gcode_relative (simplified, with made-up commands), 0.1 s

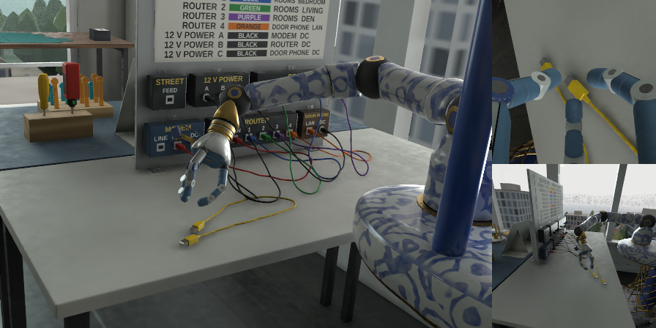R 419 393 862, -44 56 -70, 45 -54 -71, 29, tips 0 -23 146, 19 12 146, -20 11 146. Base. Camera -618 801 1315, 84 -43 -32, -43 -90 7

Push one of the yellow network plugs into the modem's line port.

G91 G1 X-3.2 Y-0.7 Z-3.1 A0.0 B0.0 C0.6 S29.0
